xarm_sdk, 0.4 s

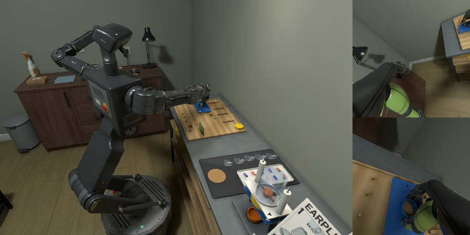R 680 -10 39, 0 0 -100, 79 62 0, 42, tips 15 18 124, 24 75 126, 6 77 125, -10 40 66, -22 39 59. L 314 484 384, 0 0 -100, -100 0 0, 96, tips 15 12 123, 21 -106 124, 4 -106 125, -13 -107 122, -28 -104 102. Base. Camera -376 -891 815, 56 62 -55, 73 -68 -3
right.set_servo_cartesian([679.8, -9.6, 38.8, 179.9, 0.2, 128.1])
right.set_gripper_position(376)
right.move_thumb(15.3, 18.5, 124.5)
right.move_index(23.7, 75.1, 125.8)
right.move_middle(6.3, 76.8, 125.4)
right.move_ring(-9.8, 40.1, 66.1)
right.move_little(-21.7, 39.5, 59.2)
left.set_servo_cartesian([313.9, 483.9, 384.2, 179.9, -0.1, -90.0])
left.set_gripper_position(850)
left.move_thumb(15.0, 12.0, 123.1)
left.move_index(21.1, -105.6, 124.2)
left.move_middle(4.0, -106.2, 125.3)
left.move_ring(-12.5, -106.9, 121.5)
left.move_little(-28.1, -104.4, 102.2)
base.move(0.0, 0.0, 0.0)

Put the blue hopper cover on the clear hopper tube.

right.set_servo_cartesian([679.2, -10.2, 37.3, 180.1, 0.2, 128.1])
right.set_gripper_position(210)
right.move_thumb(17.1, 40.1, 119.3)
right.move_index(22.5, 63.8, 123.6)
right.move_middle(6.3, 64.9, 122.3)
right.move_ring(-9.8, 40.1, 63.2)
right.move_little(-20.7, 39.5, 56.2)
left.set_servo_cartesian([314.2, 484.0, 384.2, 179.9, -0.1, -90.0])
